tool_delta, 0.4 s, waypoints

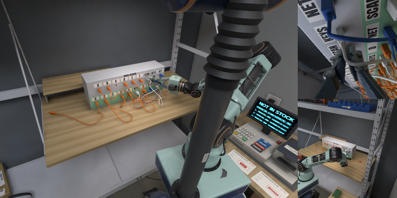R 32 457 902, -92 0 40, 0 100 0, 10. Camera 583, 2 56 83, 100 -4 0

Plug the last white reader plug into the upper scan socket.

R498500497500500500519
